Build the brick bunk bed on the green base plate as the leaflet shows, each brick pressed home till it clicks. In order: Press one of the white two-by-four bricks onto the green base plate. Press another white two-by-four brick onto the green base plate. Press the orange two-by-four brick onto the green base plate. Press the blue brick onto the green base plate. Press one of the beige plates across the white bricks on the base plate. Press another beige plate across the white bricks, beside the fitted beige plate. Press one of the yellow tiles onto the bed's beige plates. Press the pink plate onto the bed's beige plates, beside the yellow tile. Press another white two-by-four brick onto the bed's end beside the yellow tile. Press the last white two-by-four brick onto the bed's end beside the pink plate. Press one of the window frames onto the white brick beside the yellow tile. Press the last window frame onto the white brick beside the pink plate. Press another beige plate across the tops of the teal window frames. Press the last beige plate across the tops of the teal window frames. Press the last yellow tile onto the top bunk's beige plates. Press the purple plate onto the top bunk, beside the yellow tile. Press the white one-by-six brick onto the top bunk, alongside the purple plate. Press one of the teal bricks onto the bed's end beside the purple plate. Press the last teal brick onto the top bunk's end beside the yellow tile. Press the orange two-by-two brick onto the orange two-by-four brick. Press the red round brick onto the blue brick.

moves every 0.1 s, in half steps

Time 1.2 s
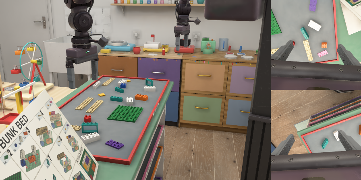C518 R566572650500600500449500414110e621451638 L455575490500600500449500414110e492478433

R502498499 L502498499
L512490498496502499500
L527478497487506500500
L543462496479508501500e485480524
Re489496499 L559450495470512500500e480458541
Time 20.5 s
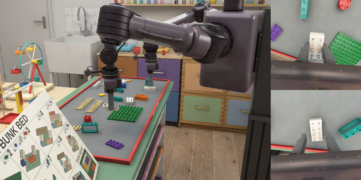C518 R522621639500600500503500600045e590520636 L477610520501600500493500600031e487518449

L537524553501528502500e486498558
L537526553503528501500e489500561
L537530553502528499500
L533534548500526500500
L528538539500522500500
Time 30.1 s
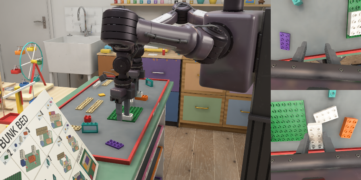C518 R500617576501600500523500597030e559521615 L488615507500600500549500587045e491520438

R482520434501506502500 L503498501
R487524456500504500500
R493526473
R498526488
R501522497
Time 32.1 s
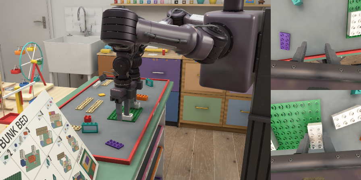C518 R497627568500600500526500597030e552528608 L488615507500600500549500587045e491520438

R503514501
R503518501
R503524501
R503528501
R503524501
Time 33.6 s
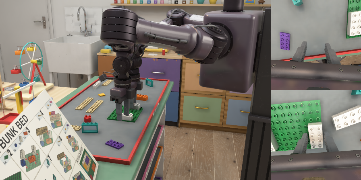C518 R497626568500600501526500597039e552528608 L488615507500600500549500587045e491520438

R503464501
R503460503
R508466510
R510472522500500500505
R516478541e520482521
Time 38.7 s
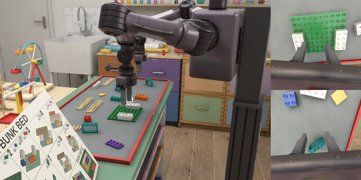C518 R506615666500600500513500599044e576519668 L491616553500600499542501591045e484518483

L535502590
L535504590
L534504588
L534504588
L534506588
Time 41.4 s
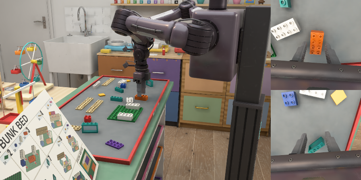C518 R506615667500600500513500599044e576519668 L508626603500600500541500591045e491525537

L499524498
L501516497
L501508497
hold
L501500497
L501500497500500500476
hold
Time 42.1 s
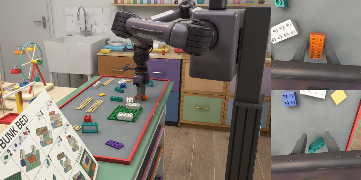C518 R506615667500600500513500599044e576519668 L508629603500600500541500591045e491528538

hold
L501498497
hold
hold
L501496497
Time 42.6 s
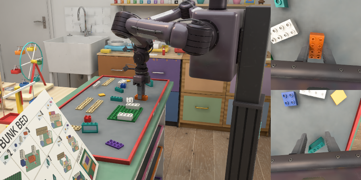C518 R506615667500600500513500599044e576519668 L508629603500600499541500591031e491528538

L501482497
L501466496
L497456492500504500500
L495452485500508500500
L488456477500516500500
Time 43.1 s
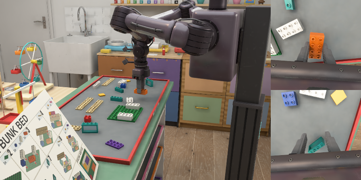C518 R506615667500600500513500599044e576519668 L507619601500600500545500589031e490523535

L483462468500524500500
L475468458500530500500e488470460
L473474450500534500500e488468453
L472480448500534500500
L472484448500536500500
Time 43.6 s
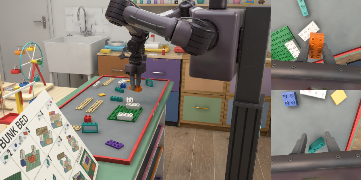C518 R506615666500600500513500599044e576519668 L500612589500600500570500571031e487514523

L473488450500536500500
L471490451500536500500
L472494448500536500500
L472496448500536500500
L470498449500536500500
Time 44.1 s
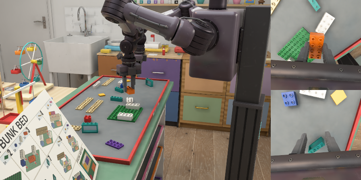C518 R506615667500600500513500599044e576519668 L492610575500600500591500542031e485510508

L471500451500536500500
L473504450498536501500e502490463
L472506448498536501500e504488461
L472508448500536500500
L470512449500536500500
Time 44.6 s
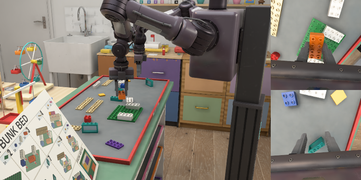C518 R506615666500600500513500599044e576519668 L483612561500600500600500508031e486508496

L471516451500536500500e497518459
L473518452500536500500e495524455
L477520457500530500500e497520467
L480524465501526502500e496526476
L485528475501518502500e494532483
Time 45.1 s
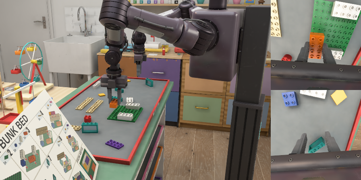C518 R506615666500600500513500599044e576519668 L476618550500600500598500478031e485513485

L492532484500510500500e493528498
L497530491500506500500
L501524496
L504514499
hold
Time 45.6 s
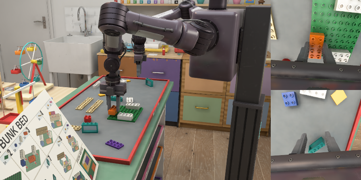C518 R506615666500600500513500599044e576519668 L476625548500600500597500475031e484518484

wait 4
L501498502
hold
L502498499
hold
hold
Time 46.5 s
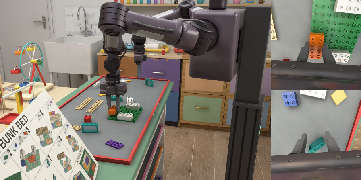C518 R506615666500600500513500599044e576519668 L476625549500600500597500475031e484518484

L502504499
L502508499
L502508499
L502510499e496516506
L501514497e494524502
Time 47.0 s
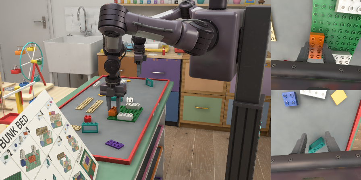C518 R506615666500600500513500599044e576519668 L476627549500600500597500475031e484520485

L501518497e494526502
L501526497
L501530497
L501532497
hold
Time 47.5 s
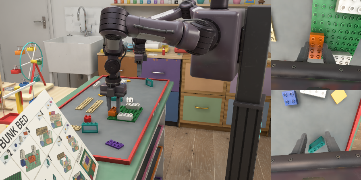C518 R506615666500600500513500599044e575519668 L476627549499600500597501475031e483522485

hold
hold
L503516495
L503502495
L503494497
L503492497
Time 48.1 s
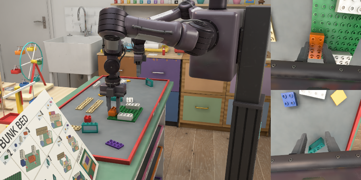C518 R506615667500600500513500599044e576519668 L475627549500600500597500475031e483522484

L503492497
hold
hold
hold
hold
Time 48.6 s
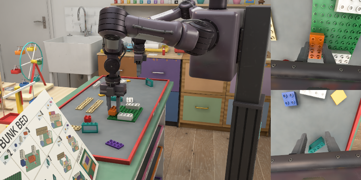C518 R506615666500600500513500599044e576519668 L476626549500600500597500475031e484521483

hold
hold
L502500499
L502504499
L502506499
L499504498
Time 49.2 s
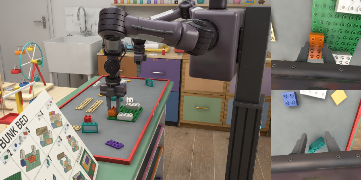C518 R506615666500600500513500599044e576519668 L476627549500600500597500475031e483522484

L499502498
hold
L503500497
hold
L503500497
L504500501
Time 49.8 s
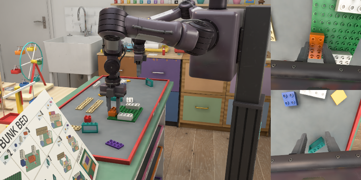C518 R506615666500600500513500599044e576519668 L476627549500600500597500475031e483522483

L503502501
L502508499
L502518499
L501524497
L499526498
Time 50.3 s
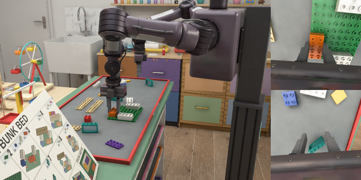C518 R506615666500600500513500599044e576519668 L476628549499600500597501475031e483523484

L501524497
hold
hold
L501512497
L501504497500500500510
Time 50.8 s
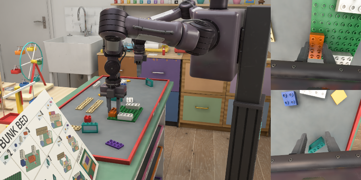C518 R506615666500600500513500599044e575519668 L476628549500600500597500475031e483523484

L501502497
hold
hold
hold
L500498500
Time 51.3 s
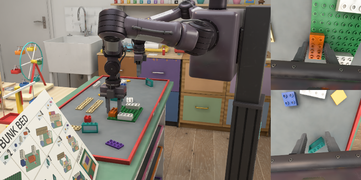C518 R506615666500600500513500599044e576519668 L476628549500600500597500475041e483523484

R501500497 L502496499
R496502493 L502484499
R485506488 L502472499
R470508481 L502466499
R456510471 L499464498500498500500
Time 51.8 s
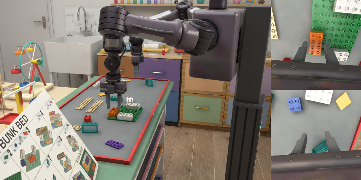C518 R501617663500600500513500599044e572520666 L476622549500600500597500475041e484521482

R443512462 L489466493500492500500
R433512459 L481472487499484498500
R438512462 L470478479500474500500
R451512468 L464484474500466500500
R469510477 L462486475500464500500
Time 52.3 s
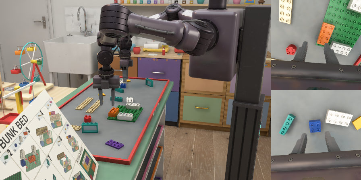C518 R485620653500600500513500599044e556524656 L468616544500600500600500498041e486519478

R482506485 L461488477500464500500e503494497
R492502494 L461492477500464500500e502496499
L462496475498464501500e499506498
L462498475498464501500
L462500475501464502500
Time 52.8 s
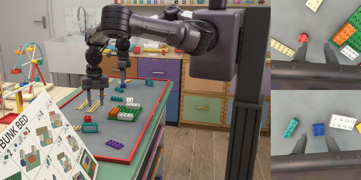C518 R483621652500600500513500599044e553525654 L456615537500600500594500533041e487519475

L462502475501464502500
L460502476500464500500
L461502477500466500500
L461504477500466500500
L462506475498464501500
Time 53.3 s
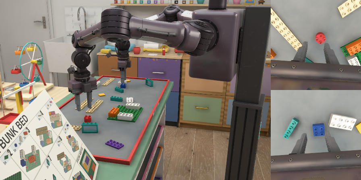C518 R483621652500600500513500599044e553525654 L444616530501600500578499563041e487522474

L462506475498464501500
L462506475501464502500
L462508475501464502500
L460508476500464500500
L461508477500466500500
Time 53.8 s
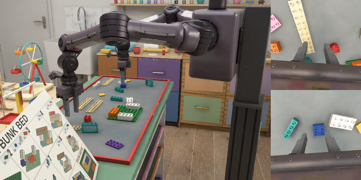C518 R483621652500600500513500599044e553525654 L433619523501600500551500586041e485525475

L461506477499466503500
L463506477499466503500
L470506481500470500500
L480506486500478500500
L491502492
